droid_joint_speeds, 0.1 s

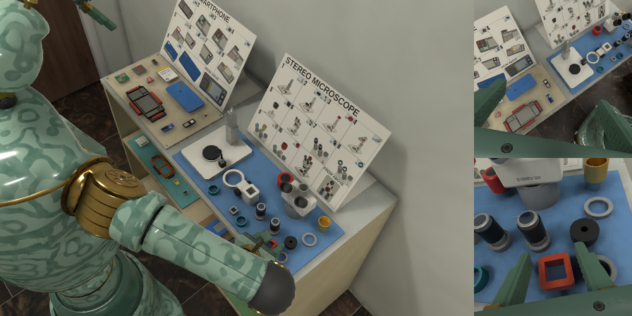R joints 52 73 -118 109 -30 -60 -30, 371 -396 32, 82 -1 -58, -1 -100 0, 53. L joints 93 54 -50 118 129 -106 -143, 453 175 496, 40 -46 -79, -85 -50 -14, 110. Torso joints 368. Base. Camera -123 -657 1139, 48 37 -80, 61 -79 0

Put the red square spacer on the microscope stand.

[-0.02, 0.00, 0.00, -0.03, -0.04, 0.01, 0.04, 0.88, 0.00, 0.00, 0.00, 0.00, 0.00, 0.00, 0.00, 0.00, 0.000, 0.000, 0.000, 0.00]
